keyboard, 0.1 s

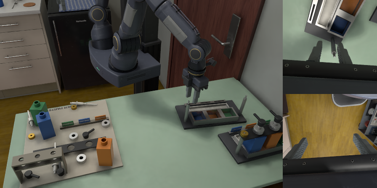R -461 470 1425, 0 100 0, 47 0 -88, 110. L 218 646 795, 1 100 -1, 46 -1 -89, 36. Base. Camera 775, 0 62 78, 100 -1 0

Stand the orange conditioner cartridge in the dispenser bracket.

L> a20 r3 s14 q3 z33
